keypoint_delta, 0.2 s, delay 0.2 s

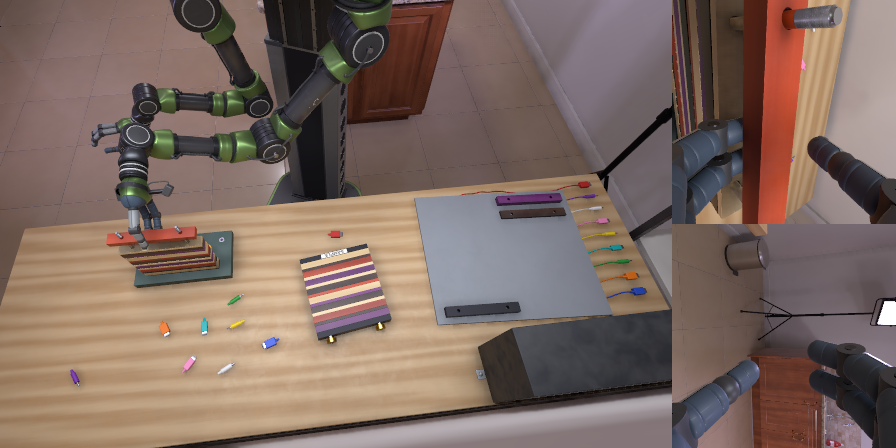R -768 956 807, -90 26 -36, -24 -97 -10, 34, tips 0 -26 146, 12 25 146, -12 25 146. L -463 822 400, 8 74 -66, 9 -67 -74, 34, tips 0 25 145, 12 -27 146, -12 -25 146. Base. Camera 1923, 0 88 47, 100 0 0

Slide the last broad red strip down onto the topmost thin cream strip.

R500500500499496499501504500t500500499i500499500m500499500 L499513503501496496500502503t500501500i500501501m500500500 B500500500
